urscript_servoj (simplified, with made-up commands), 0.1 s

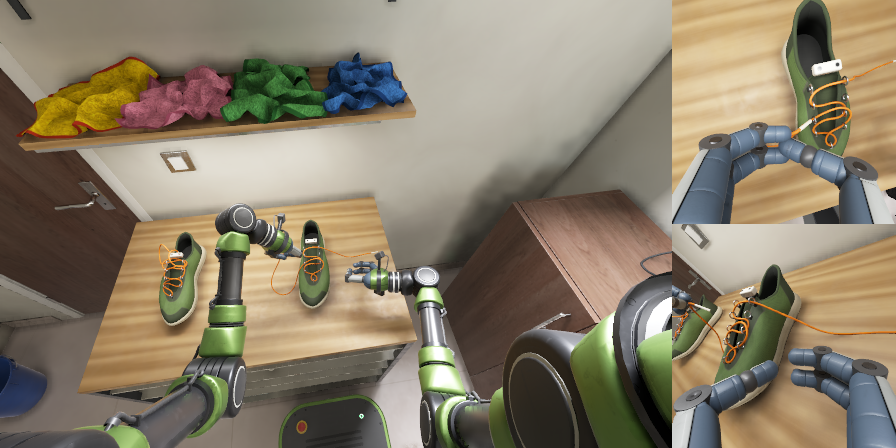R joints 15 -5 85 83 -90 29, 520 -122 972, 65 58 -50, 41 -81 -42, 10, tips 0 -14 130, 12 13 131, -12 13 131. L joints -7 14 95 45 -103 84, 565 75 1035, 21 -11 -97, -37 -93 3, 0, tips 0 4 128, 12 -2 131, -12 -1 130. Torso joints 788. Base. Camera 107 -11 1785, 59 -9 -80, -15 -99 0
right: servoj([0.2653, -0.0898, 1.4797, 1.4539, -1.5769, 0.5147])
right: rq_move(234)
right: set_thumb([0.000, -0.014, 0.130])
right: set_index([0.012, 0.013, 0.131])
right: set_middle([-0.012, 0.013, 0.131])
left: servoj([-0.1195, 0.2479, 1.6551, 0.7821, -1.8006, 1.4587])
left: rq_move(255)
left: set_thumb([0.000, 0.004, 0.128])
left: set_index([0.012, -0.002, 0.131])
left: set_middle([-0.012, -0.001, 0.130])
set_torso([0.788])
set_base([0.000, 0.000, 0.0000])

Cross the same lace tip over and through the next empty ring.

right: set_middle([-0.012, 0.014, 0.131])
left: servoj([-0.2035, 0.2786, 1.5854, 0.7733, -1.7436, 1.4134])
left: set_thumb([0.000, -0.006, 0.121])
left: set_index([0.012, 0.008, 0.124])
left: set_middle([-0.012, 0.008, 0.124])
